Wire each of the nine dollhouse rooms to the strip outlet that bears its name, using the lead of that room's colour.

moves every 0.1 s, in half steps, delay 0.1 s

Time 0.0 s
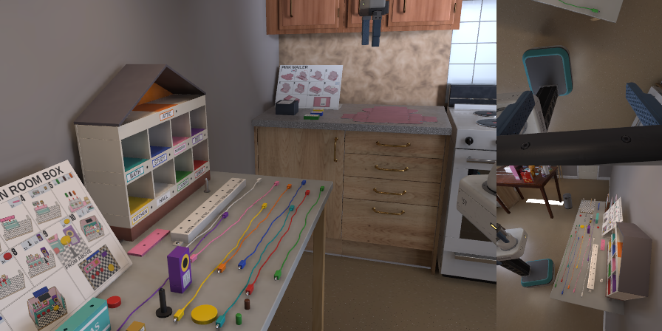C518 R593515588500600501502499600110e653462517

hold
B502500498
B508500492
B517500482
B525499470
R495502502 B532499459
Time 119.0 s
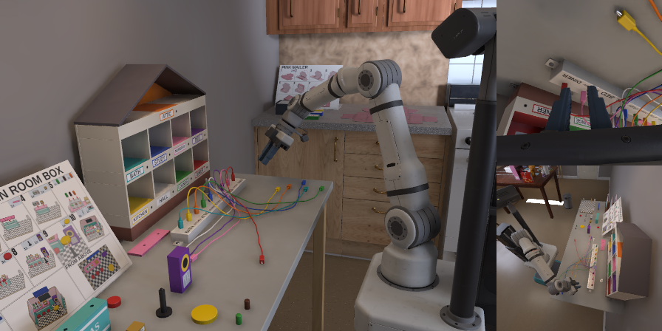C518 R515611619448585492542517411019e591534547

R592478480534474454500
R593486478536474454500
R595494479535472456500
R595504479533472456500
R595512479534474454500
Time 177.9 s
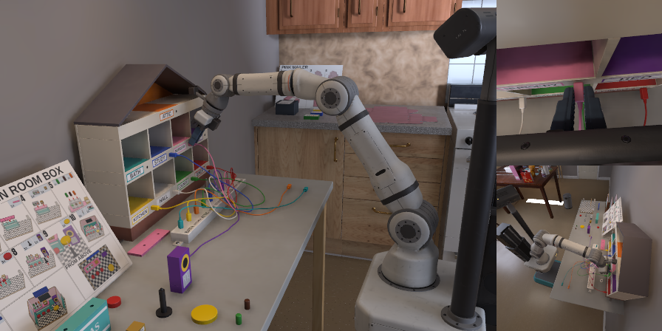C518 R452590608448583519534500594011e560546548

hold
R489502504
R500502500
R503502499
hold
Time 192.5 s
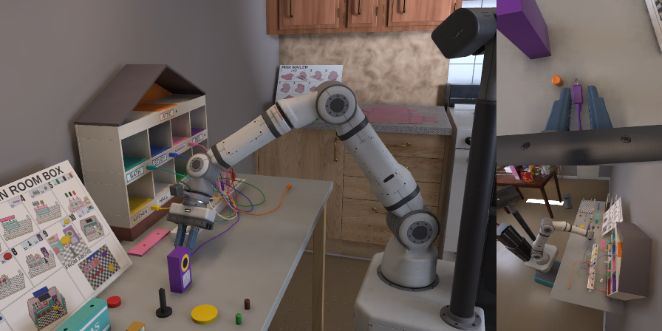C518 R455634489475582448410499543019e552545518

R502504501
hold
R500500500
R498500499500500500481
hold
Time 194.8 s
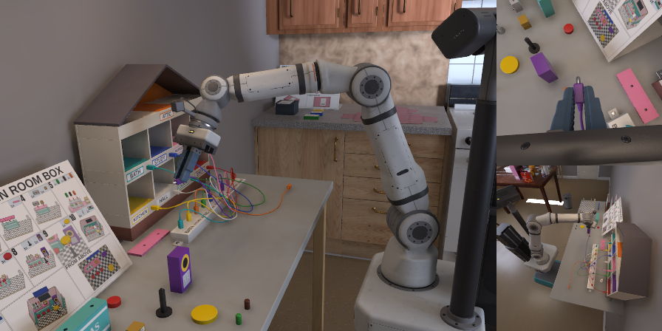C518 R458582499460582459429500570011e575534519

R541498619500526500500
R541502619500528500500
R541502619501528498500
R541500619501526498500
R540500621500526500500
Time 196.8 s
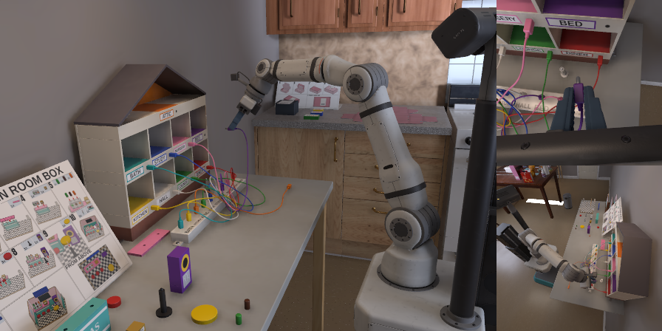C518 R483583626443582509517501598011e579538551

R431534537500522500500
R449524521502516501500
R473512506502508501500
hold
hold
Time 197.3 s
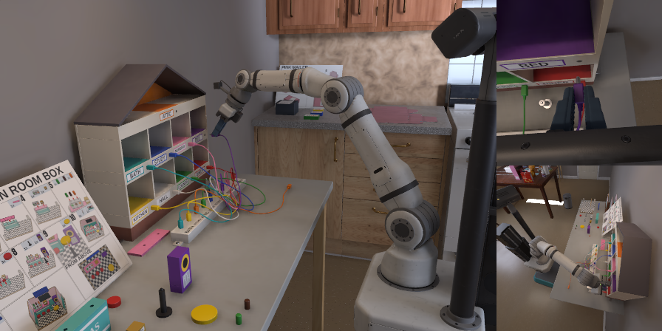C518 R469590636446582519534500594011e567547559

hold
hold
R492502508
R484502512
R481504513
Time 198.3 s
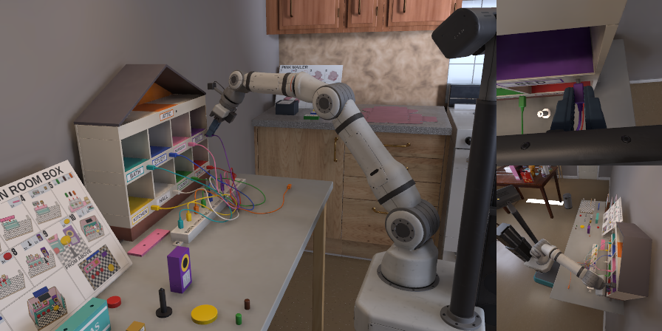C518 R464591638447582519534500594011e562552563

R476500509
R477500507
R480500506
hold
hold
hold
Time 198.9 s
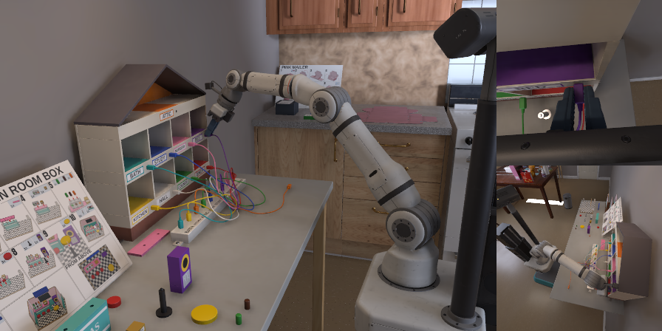C518 R462591639448583518534501594011e559555565

R492500503
R503500499
R504500500
hold
hold
R503500499500500500510
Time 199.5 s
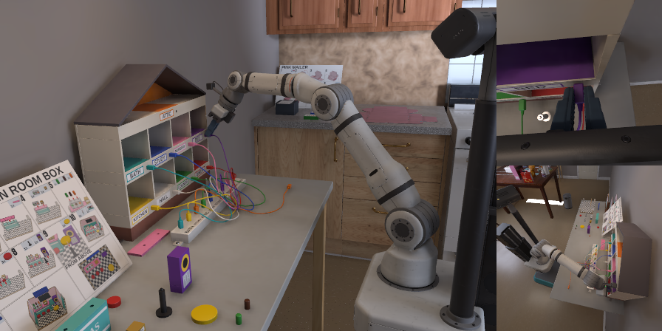C518 R462591639446582519534500594011e561552563

R500500500500500500508
hold
hold
hold
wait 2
R516480494
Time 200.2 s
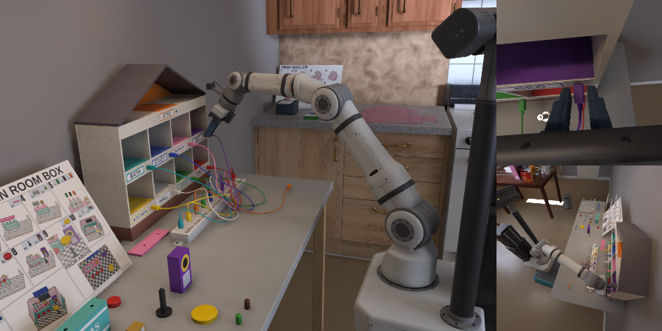C518 R462591639446582519534500594019e561552563

R533462489500502500500
R560450478500512500500
R576458472500522500500
R589468467500534500500
R593482467500542500500
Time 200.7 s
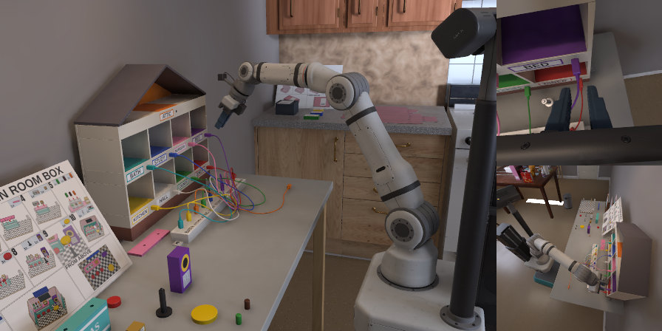C518 R475582634448581525544500590019e570544556

R593496467501544498500
R593506467501546498500
R593516467499546497500
R593522469498546499500
R589530472498546499500
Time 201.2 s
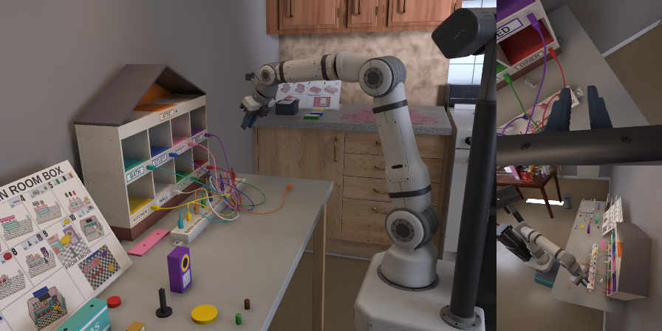C518 R500583626462582544576500565019e588532537

R588538474501546498500
R586544475501546498500
R583550476498546499500
R578558478498546499500
R568568480499546497500
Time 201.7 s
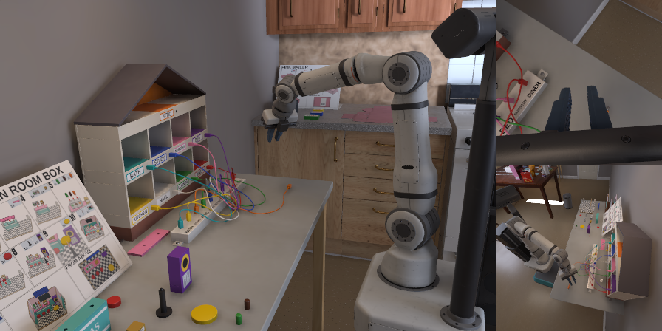C518 R523594619483582555596501529019e600529526

R555578485501546498500
R542586490500546500500
R525588493500546500500
R511582494500544500500
R503566497500538500500
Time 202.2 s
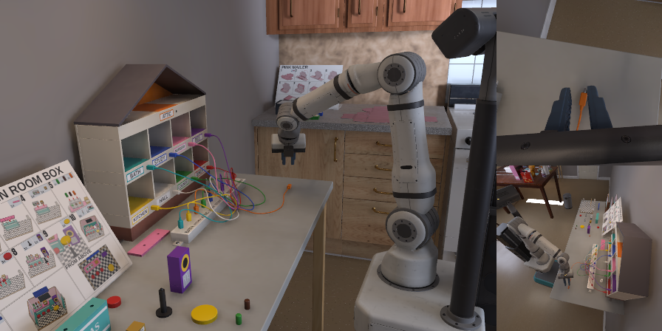C518 R534615616507582557599500488019e597529527

R503546499500528500500
R502524501
R500508500500504500500
hold
hold
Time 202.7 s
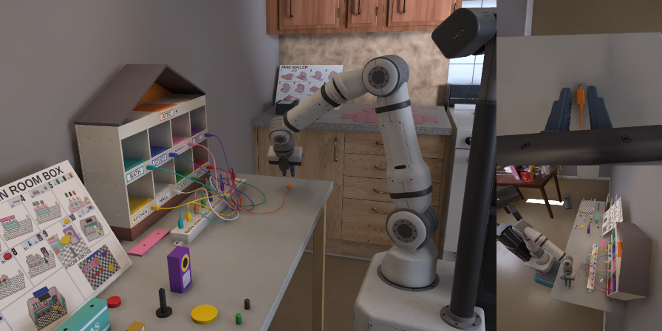C518 R534624616516582556596500472019e589531533

hold
hold
R500498500
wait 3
R500518500498508499500
R502538501498514499500
R499546502
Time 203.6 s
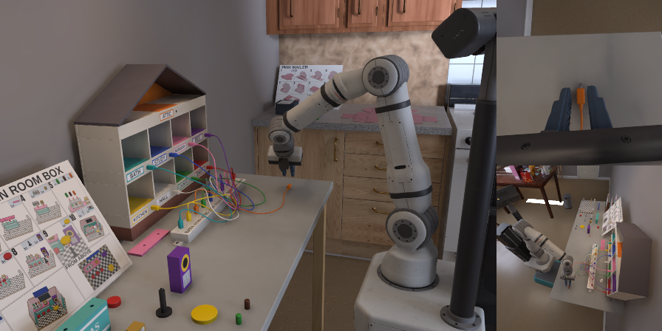C518 R534625616517582555595500470019e588531534

R500540500
R501528498499500502500
R500520500
R500510500
R500506500
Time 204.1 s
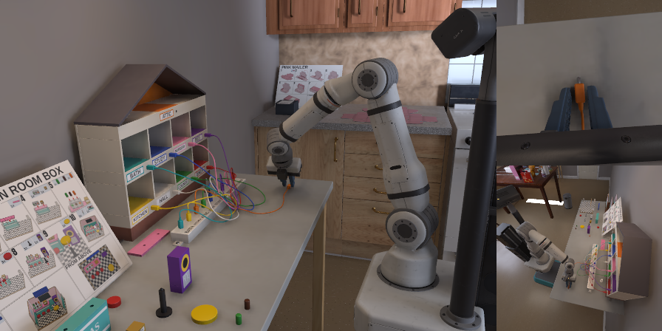C518 R534634616519582554594500466019e583533537

hold
hold
R500500500500500500481
hold
hold
hold
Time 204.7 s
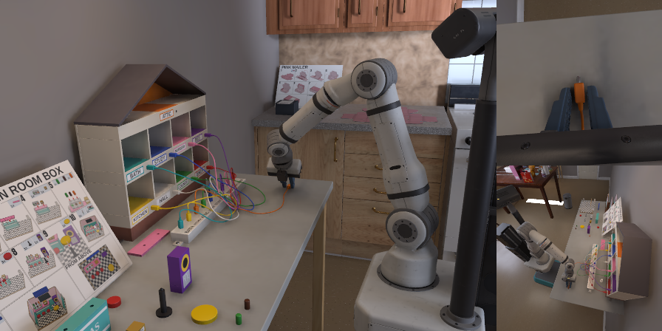C518 R534635616519582554594500466016e583533538

hold
hold
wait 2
R500468500
R500436500500498500500
R501402498500490500500
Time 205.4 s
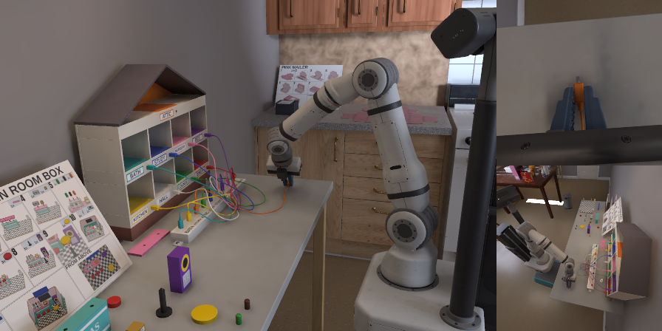C518 R534631616519582554594500466011e584533537

R498388499500480500500
R490378493500468500500
R480380487500462500500
R467386475500458500500
R454394466500458500500
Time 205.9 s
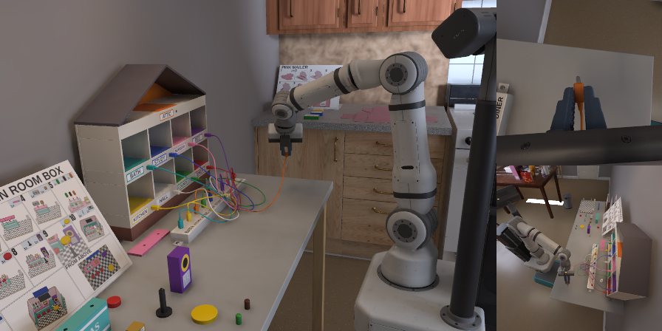C518 R531601614505582557600500490011e598529526

R443400457500456500500
R434408451500456500500
R431410449500458500500
R431412449500458500500
R429414449500458500500
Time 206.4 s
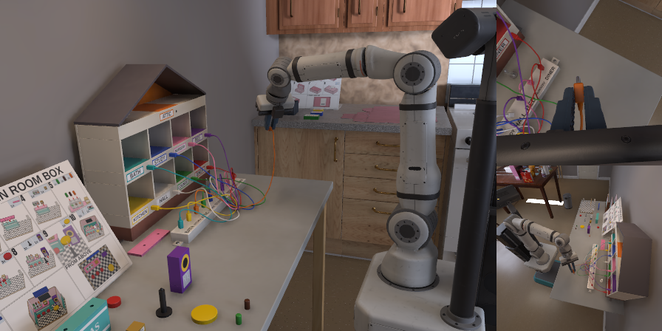C518 R515576601484582555596500529011e604528521

R424418449499456502500
R414428451499456502500
R404442455500458500500
R392464463500458500500
R384484470499456502500
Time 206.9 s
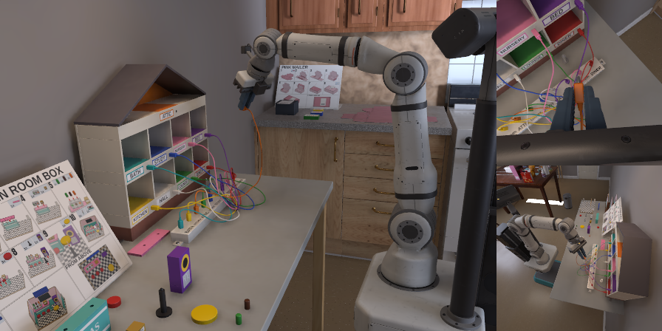C518 R493557588465582544578499563011e598529523

R379498486501456503500
R379506497501458503500
R383514512499458502500
R397516520499458502500
R421514524499466502500
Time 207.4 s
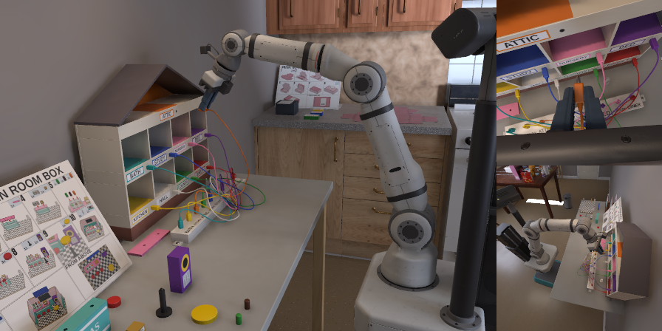C518 R463558587450582527548500588011e576535532

R446512518501476503500
R474506510502486501500
R492500503
R500498500500500500500
hold
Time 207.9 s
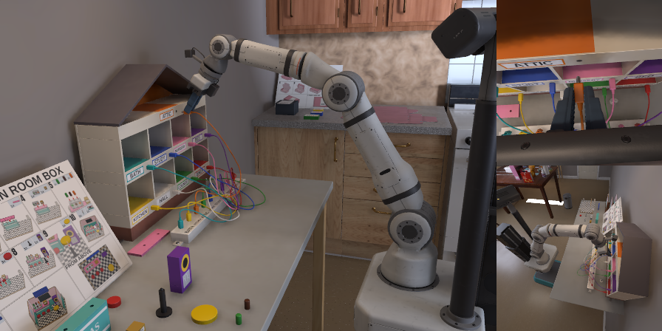C518 R453560590446582520533499594011e564541540

hold
R490498507
R481498513
R478502514
R481500509
R482496505
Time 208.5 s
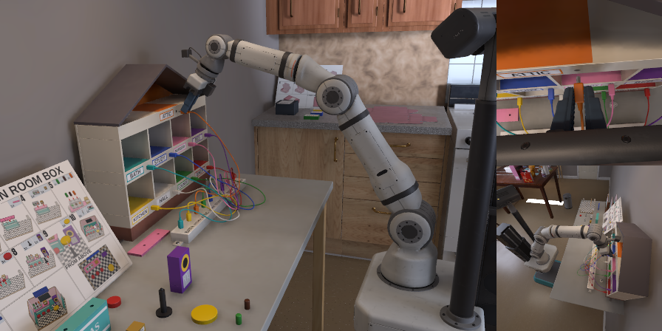C518 R450560592446582520533500594011e559544542

R480500506
R479500508
R476500509
R474500510
R476500509
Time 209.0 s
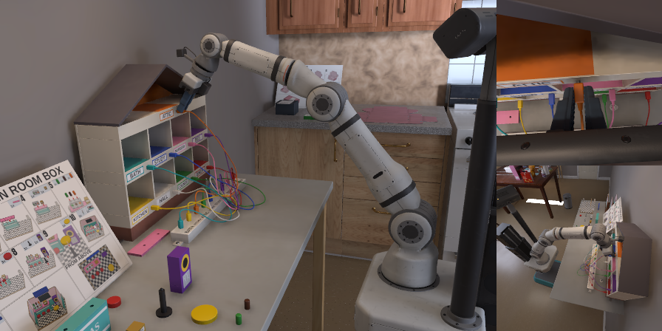C518 R447559593448583519533500594011e553549545

hold
hold
R491500505
R502502501
R504500500
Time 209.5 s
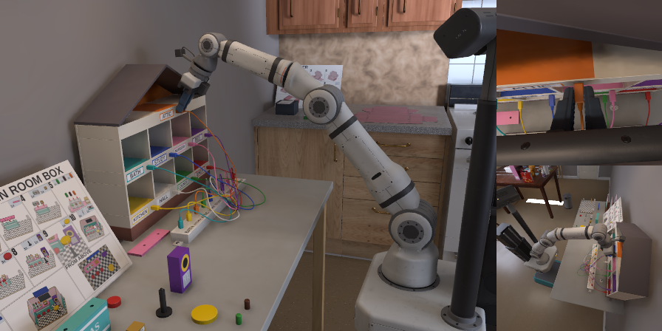C518 R446559593448583519534500594011e552550545

hold
hold
R502500501500500500510
R500500500500500500508
hold
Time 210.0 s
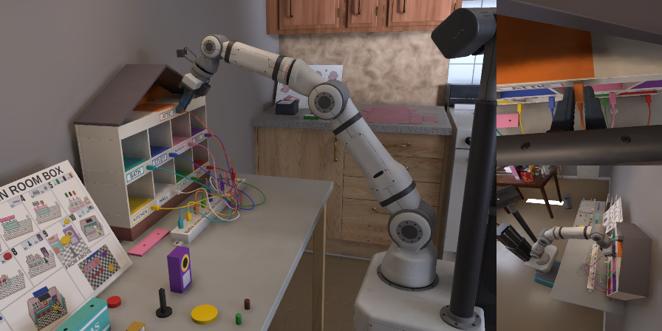C518 R446559593446582520533500594013e555547544

hold
hold
hold
hold
R518478493500500500540
R539458487500500500540
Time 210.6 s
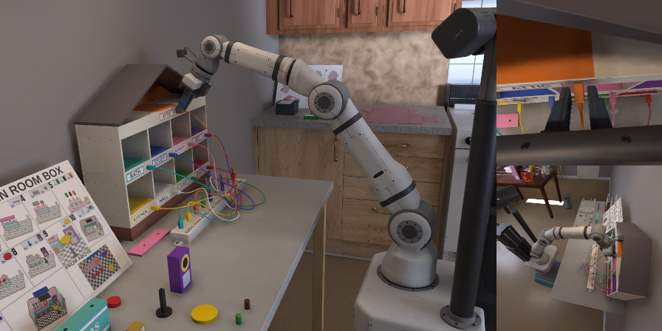C518 R446560593446582520533500594019e555547544

R570448476499500502540
R589458467498500499540
R605472461500500500540
R609486461500500500539
R608496463
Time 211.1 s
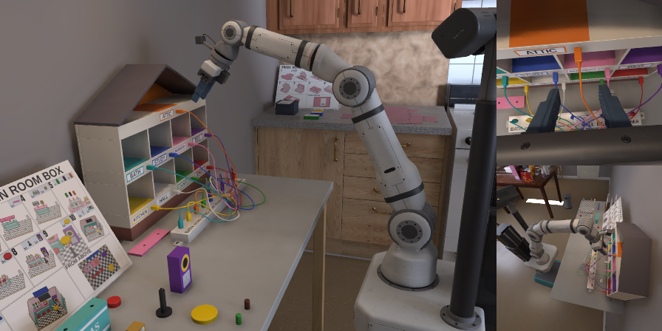C518 R464550586445582519533500594050e573536536

R608498463
R607500460
R607498460
R601500464
R592500466
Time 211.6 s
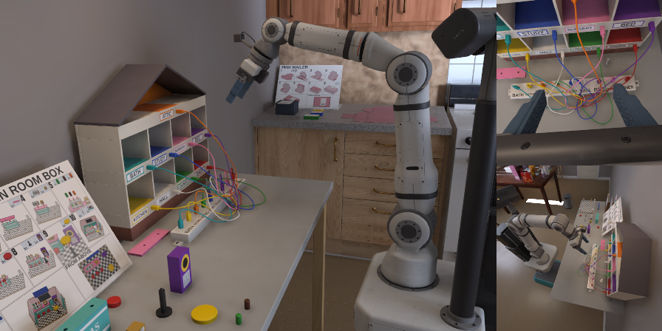C518 R493549576445581519533500594080e603528521

R571500473
R550500481
R526500492
hold
hold
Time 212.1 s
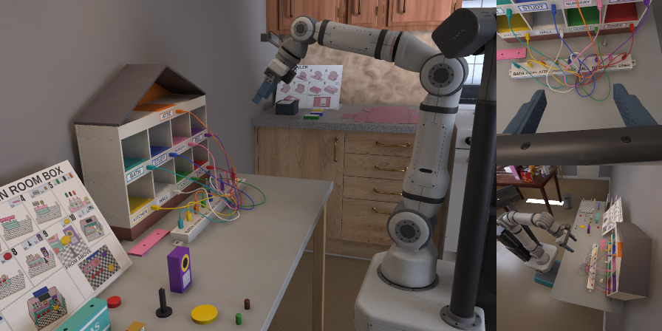C518 R509549570445581519533500594080e617529512

hold
R500500500
hold
hold
hold
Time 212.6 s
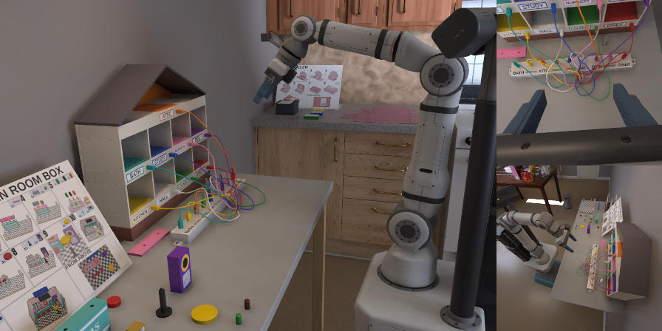C518 R509549570445582519533500594080e617529513

hold
hold
hold
hold
hold
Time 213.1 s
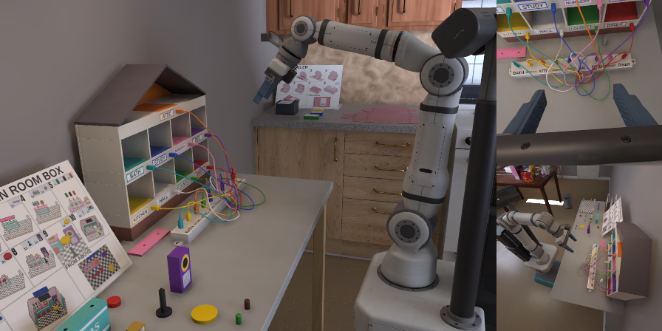C518 R509549570445582519533500594080e617529513

done
